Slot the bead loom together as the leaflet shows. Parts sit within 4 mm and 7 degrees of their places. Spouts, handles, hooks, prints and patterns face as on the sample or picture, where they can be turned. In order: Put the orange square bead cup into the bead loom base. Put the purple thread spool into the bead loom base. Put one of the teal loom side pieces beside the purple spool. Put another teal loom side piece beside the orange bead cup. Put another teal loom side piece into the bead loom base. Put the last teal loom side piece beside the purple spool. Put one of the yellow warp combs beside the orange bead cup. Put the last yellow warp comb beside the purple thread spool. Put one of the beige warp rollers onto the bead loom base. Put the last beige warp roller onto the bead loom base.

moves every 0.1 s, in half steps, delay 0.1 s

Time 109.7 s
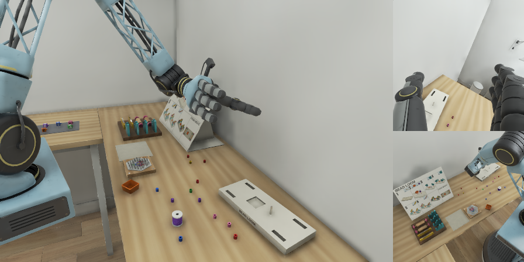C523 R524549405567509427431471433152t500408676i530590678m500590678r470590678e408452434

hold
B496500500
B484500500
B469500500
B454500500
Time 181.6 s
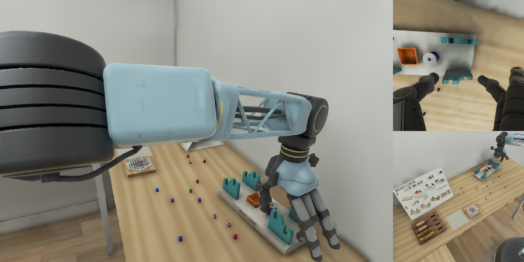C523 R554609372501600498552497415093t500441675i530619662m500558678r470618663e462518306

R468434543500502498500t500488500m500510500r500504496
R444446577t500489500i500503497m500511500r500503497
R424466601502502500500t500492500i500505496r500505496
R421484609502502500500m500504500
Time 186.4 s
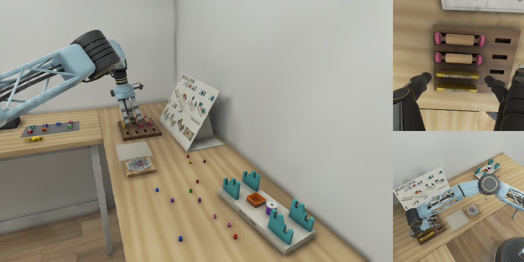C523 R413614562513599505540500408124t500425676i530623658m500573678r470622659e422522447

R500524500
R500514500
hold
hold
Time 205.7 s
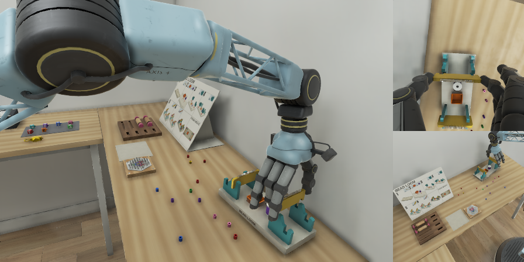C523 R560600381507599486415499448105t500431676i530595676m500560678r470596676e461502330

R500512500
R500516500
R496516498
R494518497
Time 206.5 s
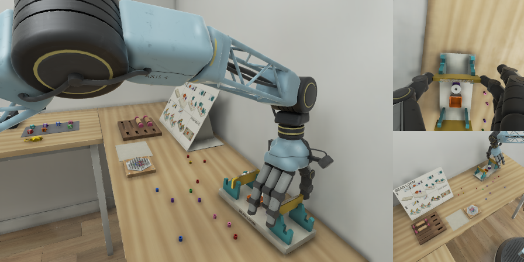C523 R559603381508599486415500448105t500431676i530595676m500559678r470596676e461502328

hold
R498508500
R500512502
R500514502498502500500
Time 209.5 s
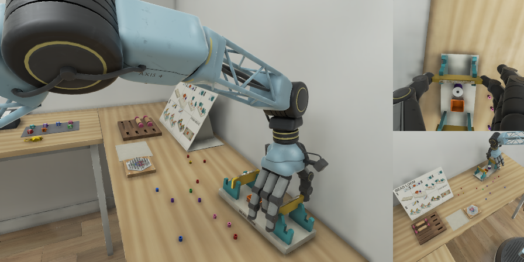C523 R560606381515598487415506448105t500432676i530595676m500560678r470596676e460501328

R496504496502500496500
R492502495
R489502493502500498500
hold
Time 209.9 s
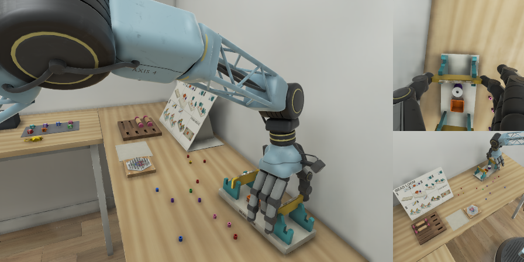C523 R559607381518598488415510448105t500430676i530595676m500559678r470596676e458498325

hold
hold
R494504497
hold
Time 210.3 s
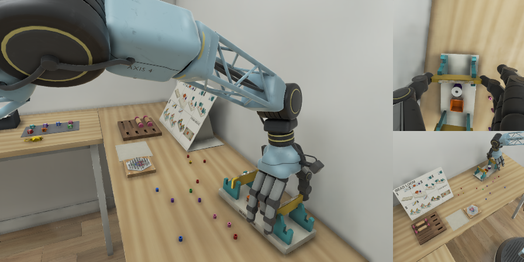C523 R558606380519598489415511449105t500430676i530595676m500559678r470596676e458497325

R494504497
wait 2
R494504497
R492504495
hold
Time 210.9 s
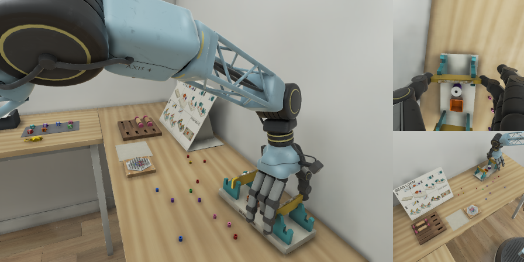C523 R558606380519598489415511449105t500429676i530595676m500558678r470596676e458497324

hold
hold
R498506498498502504500
R498506500497502508500
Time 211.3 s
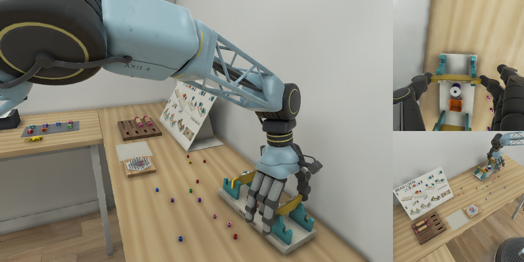C523 R558606380519598489415511449105t500429676i530595676m500558678r470596676e458497324

R500508500495500510500
R502510502495500512500
R500508502495500510500
R500508502495500510500
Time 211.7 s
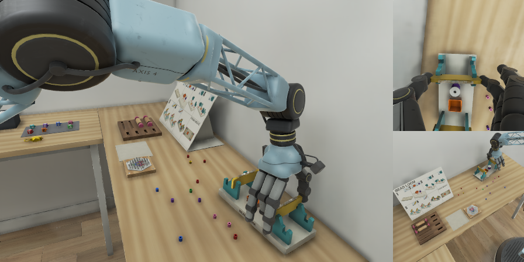C523 R558607380513598487414504449105t500429676i530595676m500558678r470596676e460500327

R502508502
R504508504
R506510503
R505514506
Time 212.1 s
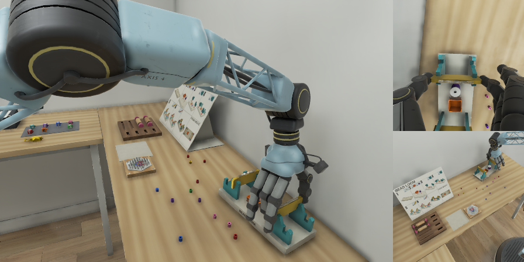C523 R559607380511598485414502449105t500430676i530595676m500558678r470596676e461502328

R502516504
R502518502
hold
hold
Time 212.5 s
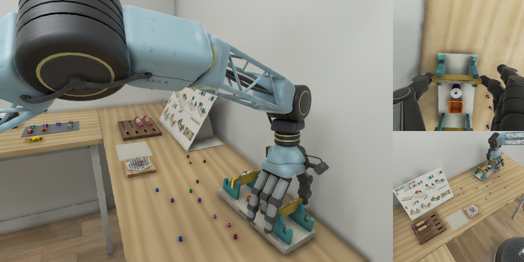C523 R559608381510598485414501449105t500431676i530595676m500560678r470596676e462503330

hold
R500506502t500513501m500480499
R500502502500500500500t500499500m500499500
R500500502m500500501
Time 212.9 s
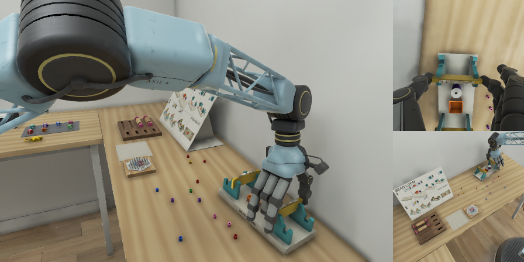C523 R559608381510598484414500449106t500431676i530595676m500561678r470596676e462503330

Rt500499500
R500500500t500499500m500499500
Rm500499500
Rt500495501i500502499m500504500r500502499
R500496500t500489501i500514493m500512500r500515491
R500480500t500489500i500520489m500516499r500520488
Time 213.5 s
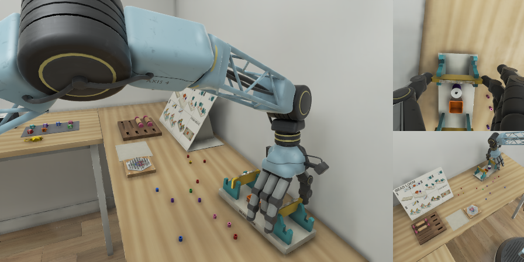C523 R559608381510598484414500449115t500426676i530596675m500565678r470597676e462503330

R498460502500498500500i500516490m500510500r500519487
R487444517502486500500i500515489r500514490
R473444538502472500500t500499500i500511491r500510492
R452464570502464502500t500501500i500508494m500499500
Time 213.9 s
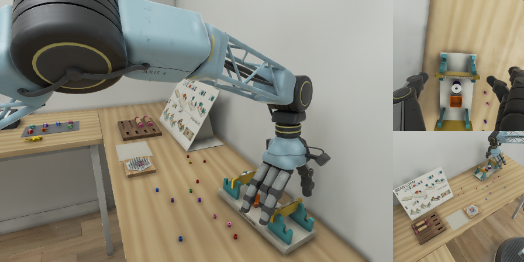C523 R558600383511598486417501444137t500417676i530618662m500578678r470620661e459498329

R434484598502458502500t500502500i500505496r500503497
R424502613502454502500t500503500
R422504613502452500500t500503500r500501499
R422506613502452500500
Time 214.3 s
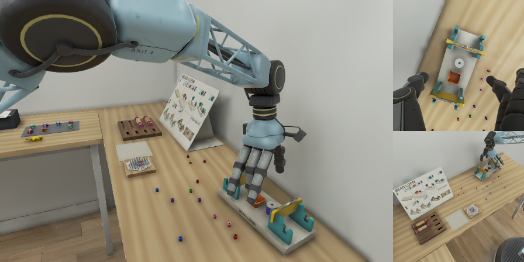C523 R547597400513599490435501424134t500419676i530624657m500577678r470624658e457494331

R422506613502452500500
R422506613502452498500
R422506613502452498500e504500528
R421506611502452498500
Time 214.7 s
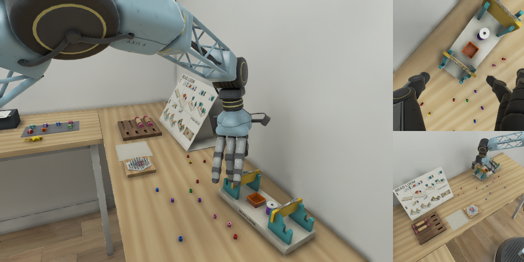C523 R531598423517598496464502407132t500421676i530625657m500577678r470624657e456491337

R422506613502452498500
R422506613500452496500
R422506613499452494500
R424508613499452494500
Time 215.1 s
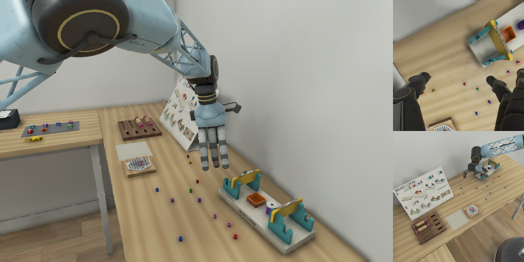C523 R515599446520598502497503400132t500421676i530625657m500577678r470624657e457492345

R424506613499452494500
R424506613499456494500
R425506609499464492500
R427504609502478496500
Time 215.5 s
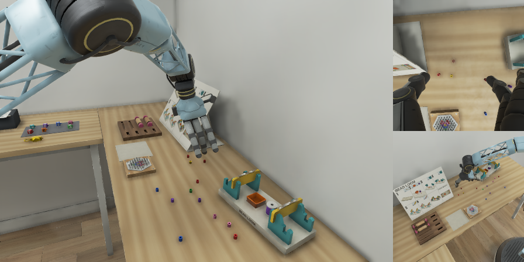C523 R497601472523597508533500406132t500421676i530625657m500577678r470624657e458494362

R426504613
R426506615e492522597
R424506617e487526604
R426506617e483526604
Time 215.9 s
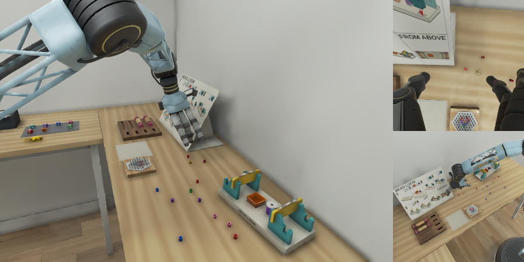C523 R484602492523597510540500408132t500421676i530625657m500577678r470624657e456496376

R426504617e477526604
R426506615
R426506615
R428504615
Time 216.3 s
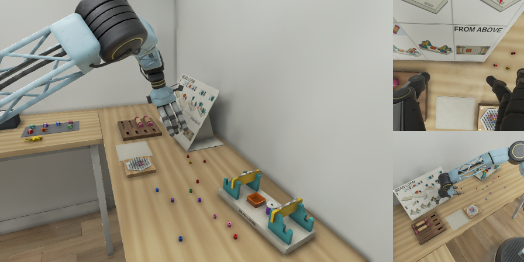C523 R467603518523597510539500408132t500421676i530625657m500577678r470624657e450503403

R426506615
R426506617
R426506617
R428506617
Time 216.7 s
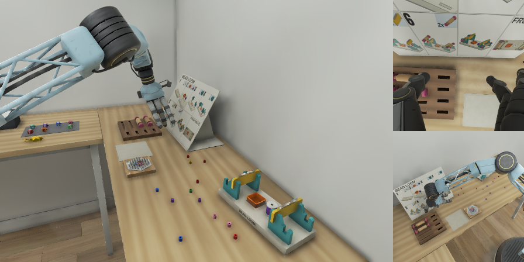C523 R454604539523597510539500408132t500421676i530625657m500577678r470624657e443509420

R428508615
R431514608
R438522596
R459532564
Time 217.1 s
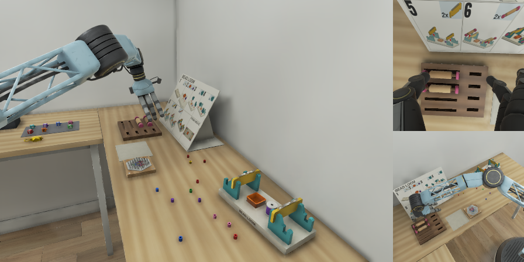C523 R438607564523597510539500408132t500421676i530625657m500577678r470624657e424523445

R481534532
R499522508
hold
R500500500
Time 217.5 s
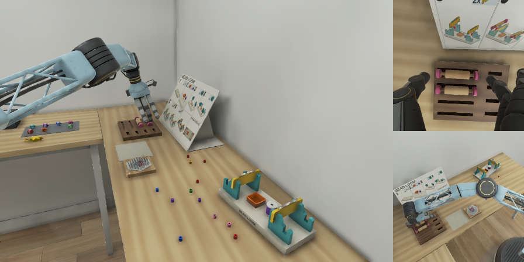C523 R434612571524597510539500408132t500421676i530625657m500577678r470624657e420528449

hold
hold
R502514500
R502528502
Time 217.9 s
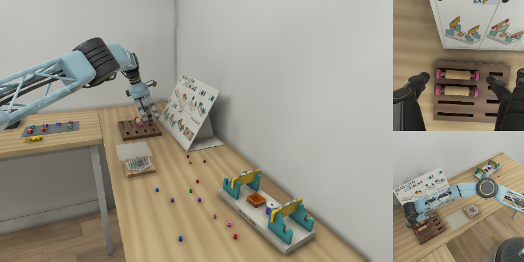C523 R434613571524597511540500408132t500421676i530625657m500577678r470624657e420528449

R502536502498500500500
R500530500
R500518498
hold
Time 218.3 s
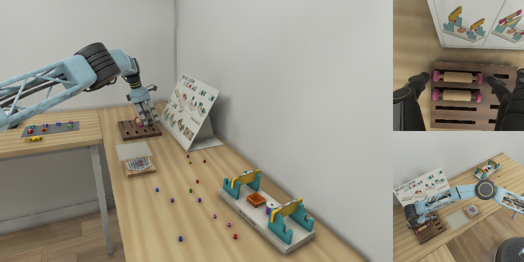C523 R434619571524597510540500408132t500421676i530625657m500577678r470624657e420531451

R502500500
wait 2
R500502500t500502500m500497500
R500504500t500504500m500495500
hold
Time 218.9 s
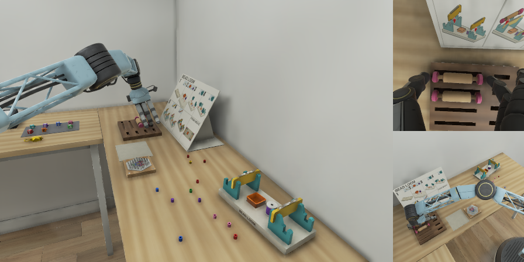C523 R434620571524597510540500408128t500423676i530625657m500574678r470624657e420532451

Rt500503500m500495500
Rt500502500m500495500
Rt500502500m500495500
Rt500503500m500495500
R500498498t500503499m500495500
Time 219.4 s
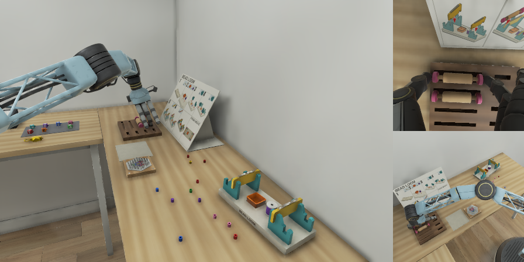C523 R434620571524597510540500408118t500426676i530625657m500568678r470624657e420532451

R500486498t500503500i500499501m500493501
R503472494500502500500t500512502i500494505m500479501r500496504
R516458475500506500500t500522502i500493506m500466499r500493506
R530454449500510502500t500525502i500492506m500463498r500493506
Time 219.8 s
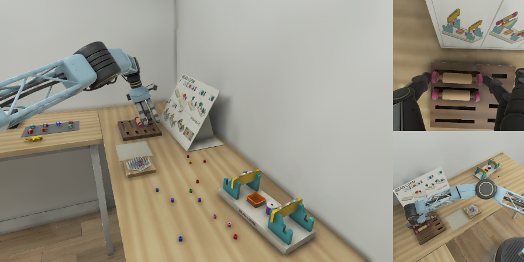C523 R435616570524597510539500408114t500427676i530621660m500565678r470623659e420530450

R547460418500514504500t500527500i500492506m500462496r500492506
R559470398500516504500t500527500i500492506r500492506
R567478388500518504500i500492505m500461496r500492505
R568480386500518504500i500492505r500492505
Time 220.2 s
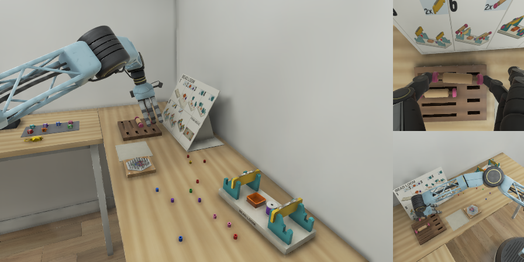C523 R446609551524597508528501404113t500429676i530610668m500565678r470611667e435516433

R568480384498520504500i500492505r500492505
R568480384498520504500i500492505r500492505
R568480386498520504500i500492504r500492505
R568480384498520504500i500494503r500493504
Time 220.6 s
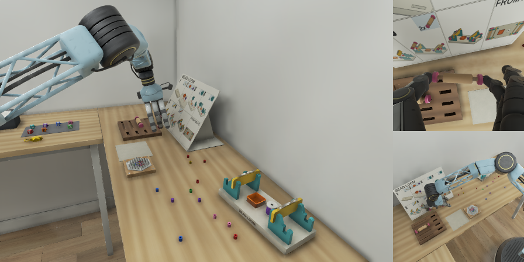C523 R460605528523597506515502401113t500429676i530600674m500565678r470602673e445505413

R568482384498520504500i500495502
R568482386498520504500
R569482390498518504500
R567484392498518504500
